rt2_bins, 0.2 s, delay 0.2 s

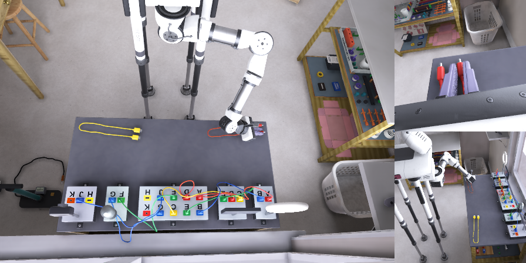R 570 424 797, -4 85 -53, 100 4 -1, 12. Base. Camera 1049 -52 1980, -38 13 -92, 8 99 10

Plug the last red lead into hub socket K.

0 130 123 138 124 124 130 255 128 128 128
